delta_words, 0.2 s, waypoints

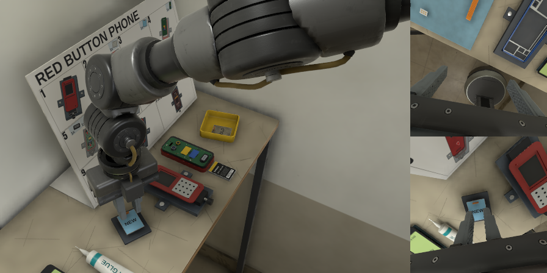R -118 604 435, 1 100 0, 83 -1 56, 19. L -183 537 32, 0 100 0, 26 0 96, 110. Base. Camera 654, 3 69 73, 100 -4 0

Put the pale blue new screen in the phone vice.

R left 1 down 4 near 2 tipaway 0 L away 1 B500500500
